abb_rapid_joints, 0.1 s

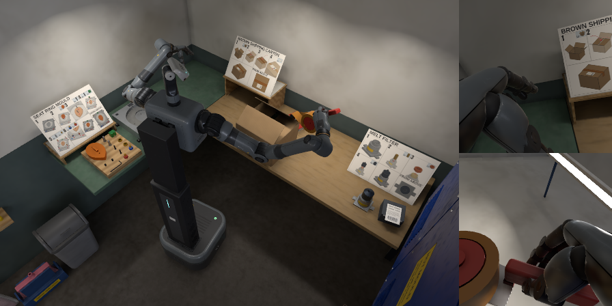R joints 17 52 87 87 98 -101 -71, 346 -687 589, 94 -2 -34, 28 59 76, 16, tips 17 29 124, 25 61 125, 6 62 124, -14 43 56. L joints 20 57 6 117 60 -76 42, 602 322 447, 20 -37 -91, -98 -13 -16, 96, tips 17 13 122, 29 -105 124, 6 -107 124, -18 -107 121. Torso joints 836. Base. Camera -922 -904 1694, 56 34 -75, 50 -87 -2
T_ROB_R: MoveAbsJ [17.4,52.2,87.1,86.5,98.0,-100.6,-71.2], vmax, fine, tool0;
T_ROB_R: g_MoveTo 15.9;
T_ROB_R: Set_thumb [16.8,28.7,123.5];
T_ROB_R: Set_index [24.7,60.7,124.6];
T_ROB_R: Set_middle [5.6,61.6,124.5];
T_ROB_R: Set_ring [-13.6,43.2,56.3];
T_ROB_L: MoveAbsJ [19.8,57.1,5.8,117.1,59.6,-76.1,41.9], vmax, fine, tool0;
T_ROB_L: g_MoveTo 96.0;
T_ROB_L: Set_thumb [16.9,12.8,121.9];
T_ROB_L: Set_index [28.9,-104.6,124.0];
T_ROB_L: Set_middle [5.6,-107.2,124.2];
T_ROB_L: Set_ring [-18.0,-107.0,121.0];
Set_torso [835.8];
Set_base [0.0,0.0,0.0];

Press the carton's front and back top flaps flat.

T_ROB_R: MoveAbsJ [17.4,52.1,87.2,86.6,98.2,-100.5,-70.9], vmax, fine, tool0;
T_ROB_R: g_MoveTo 1.4;
T_ROB_R: Set_thumb [23.5,58.9,111.3];
T_ROB_R: Set_index [23.7,44.7,117.9];
T_ROB_R: Set_middle [5.6,49.6,118.6];
T_ROB_R: Set_ring [-13.5,43.2,56.2];
T_ROB_L: MoveAbsJ [29.6,52.4,-2.3,114.1,59.5,-74.4,48.3], vmax, fine, tool0;
T_ROB_L: Set_thumb [16.8,12.8,122.0];
T_ROB_L: Set_index [29.1,-106.3,124.1];
T_ROB_L: Set_middle [5.6,-106.9,124.6];
